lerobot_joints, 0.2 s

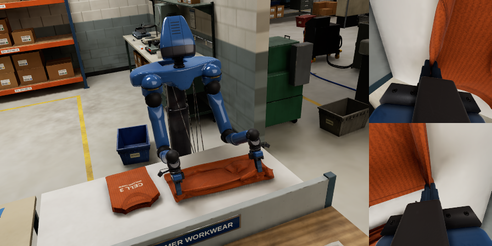R joints 4 22 101 1 -107 -90, 597 -248 868, 28 0 -96, 96 -6 28, 3. L joints 5 27 97 2 -103 -101, 638 259 893, 36 0 -93, -93 11 -35, 8. Torso joints 598. Base. Camera 1969 -610 2022, -85 27 -45, 34 94 -8
{"right_j1.pos": 4.0, "right_j2.pos": 22.1, "right_j3.pos": 101.1, "right_j4.pos": 1.0, "right_j5.pos": -107.2, "right_j6.pos": -89.9, "right_grip.pos": 3, "left_j1.pos": 5.2, "left_j2.pos": 26.8, "left_j3.pos": 97.2, "left_j4.pos": 1.9, "left_j5.pos": -103.2, "left_j6.pos": -100.5, "left_grip.pos": 8, "t1.pos": 597.6, "forward.pos": 0.0, "left.pos": 0.0, "turn_left.pos": 0.0}

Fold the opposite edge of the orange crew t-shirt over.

{"right_j1.pos": 4.2, "right_j2.pos": 18.0, "right_j3.pos": 106.6, "right_j4.pos": 1.3, "right_j5.pos": -105.1, "right_j6.pos": -90.0, "right_grip.pos": 4, "left_j1.pos": 5.8, "left_j2.pos": 22.4, "left_j3.pos": 103.9, "left_j4.pos": 2.5, "left_j5.pos": -102.6, "left_j6.pos": -97.5, "left_grip.pos": 9, "t1.pos": 597.6, "forward.pos": 0.0, "left.pos": 0.0, "turn_left.pos": 0.0}
